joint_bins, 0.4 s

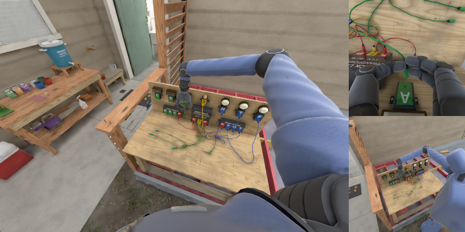R joints 92 37 -107 89 -73 -1 83, 846 -253 229, 5 -2 -100, 50 87 1, 1, tips 0 -14 159, 15 5 159, -15 14 161. Torso joints 914. Camera 138 -24 911, 68 -15 -72, -21 -98 0

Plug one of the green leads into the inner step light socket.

127 127 129 124 128 128 131 0 128 128 128 128 128 128 128 128 128 128
